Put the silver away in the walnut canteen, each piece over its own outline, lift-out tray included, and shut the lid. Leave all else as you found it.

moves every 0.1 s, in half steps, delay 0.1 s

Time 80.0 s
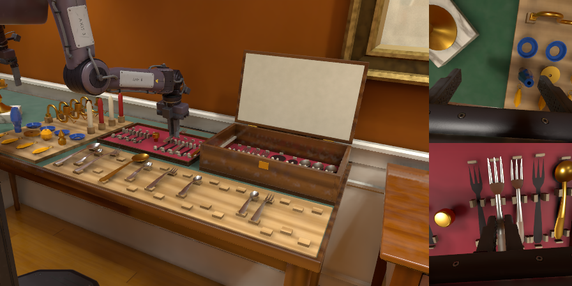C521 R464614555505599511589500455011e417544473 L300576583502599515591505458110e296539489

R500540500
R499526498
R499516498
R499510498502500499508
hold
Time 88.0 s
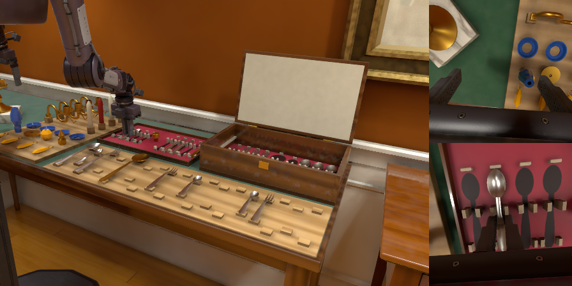C521 R416622578506599511589500455012e410543485 L300576583502599515591505458110e296539489

hold
hold
hold
hold
R501474497
R499452494502500499510
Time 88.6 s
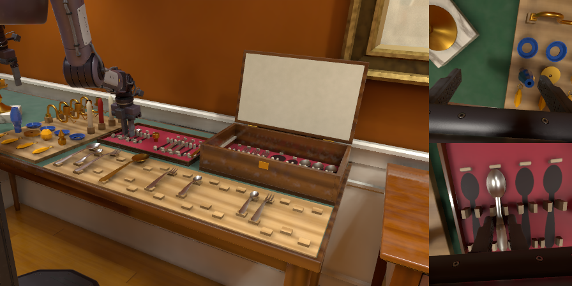C521 R416622578505599510589500455020e410543485 L300576583502599515591505458110e296539489

R496446469
R492456437502500499500
R490472416504500500500
R487488401504500500500
R487496395504500498500
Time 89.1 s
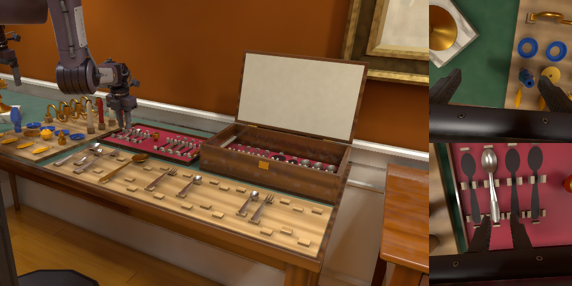C521 R414611564506599514590501455030e410545464 L300576583502599515591505458110e296539489

R485498396504500498500
R485498396
R487496395
R485496396
R485498396497500499500
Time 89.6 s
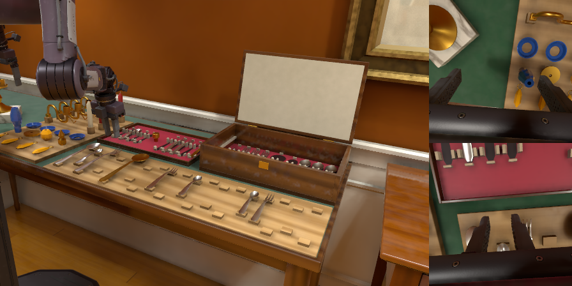C521 R410610536507599516590501455030e414538436 L300576583502599515591505458110e296539489

R485498396494500501500
R485496401495500503500e522452431
R486496418495500503500e522456445
R491498440e513468463
R496500469
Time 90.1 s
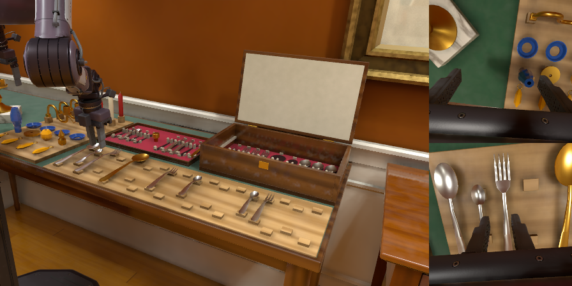C521 R406609510505599512590500456030e420526419 L300576583502599515591505458110e295539490

hold
hold
hold
hold
hold
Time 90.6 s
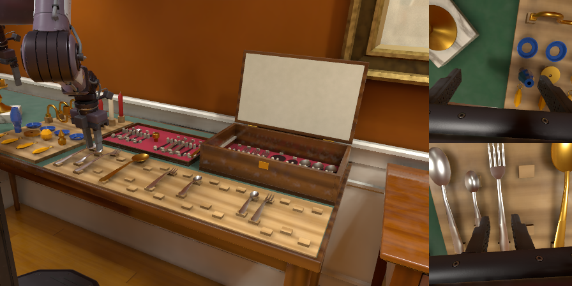C521 R406609508505599511590500456030e420525418 L300576583502599515591505458110e295539490

R500524496
R500550496
R500550496
R499538498500500500479
R499522498
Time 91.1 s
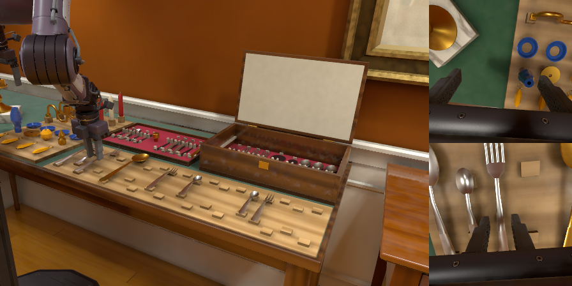C521 R406619507505599511590500455030e418528420 L300576583502599515591505458110e295539490

R499508498
hold
hold
hold
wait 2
R500476500
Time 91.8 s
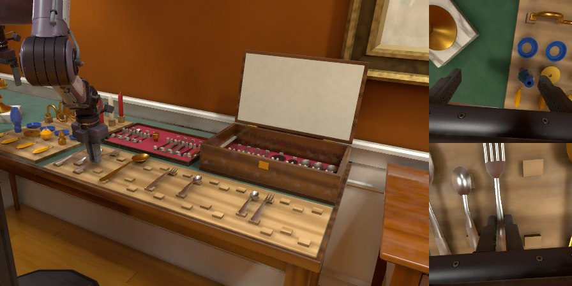C521 R406620507505599511590500455011e418528421 L300576583502599515591505458110e295539490

R504452500
R529444506502500499500
R555448513505500497500
R576460519507500496500
R591472522506500495500
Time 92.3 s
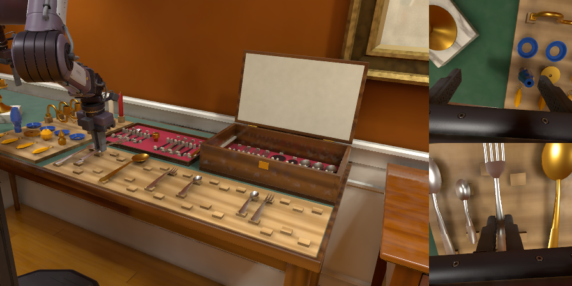C521 R414608510506599514590500456011e411525416 L300576583502599515591505458110e295539490

R600478522
R602480521502502495500
R600482518500502491500
R601480520499500489500
R603480519497500490500
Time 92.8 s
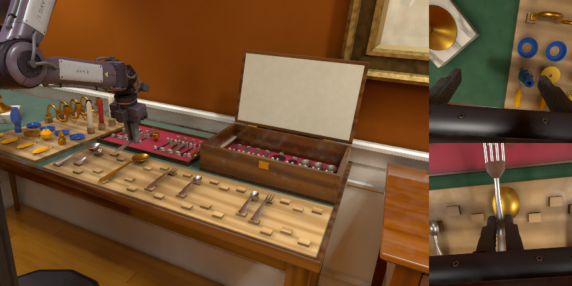C521 R442603515512598516589496455011e397535430 L300576583502599515591505458110e295539490

R601480520497500488500
R600478518499500489500
R600478518500500491500
R596482520
R599482521
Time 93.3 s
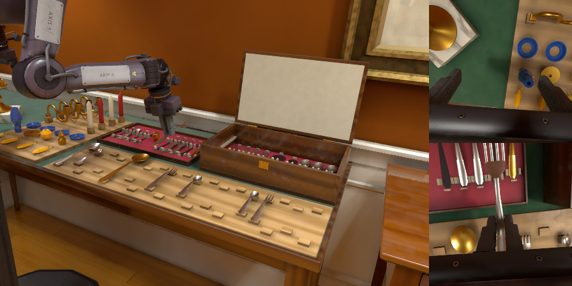C521 R470598521520597514589488455011e403543449 L300576583502599515591505458110e295539489

R598486519499502503500
R596490520499502507500
R595496521497500512500
R594498519496500515500
R594500519498500514500
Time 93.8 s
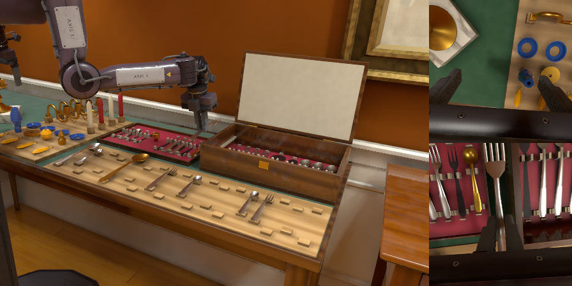C521 R497596527513598512589494455011e421543474 L300576583502599515591505458110e296539489

R587504518498500510500
R558520509498500505500
R526534503
R504524500
R496506497
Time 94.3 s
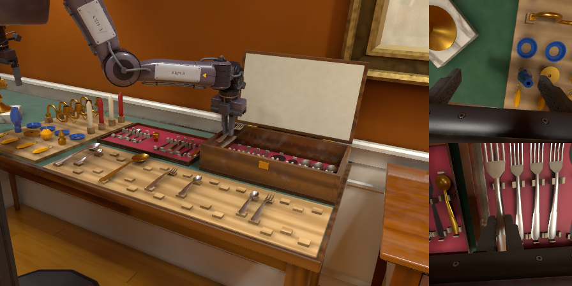C521 R514601530505599511589501455011e437538479 L300576583502599515591505458110e296539489

hold
R497498499
hold
hold
R497526499
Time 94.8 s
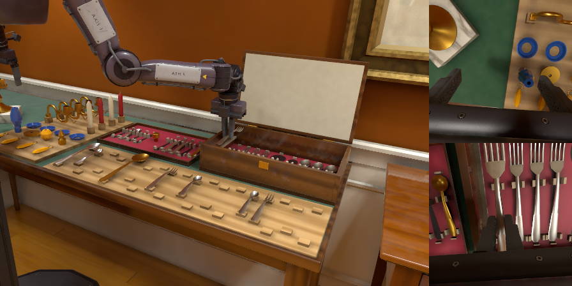C521 R514602530505599511589500455011e437538478 L300576583502599515591505458110e296539489

R497554499
R496564497
R497560499
R497544499
R497526499
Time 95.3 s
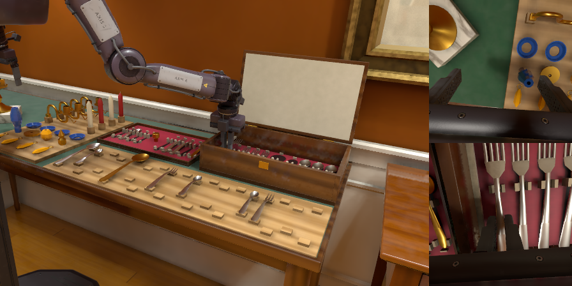C521 R513617530505599511589500455011e441536476 L300576583502599515591505458110e296539489

R497514499
R497510499500500500506
hold
hold
hold
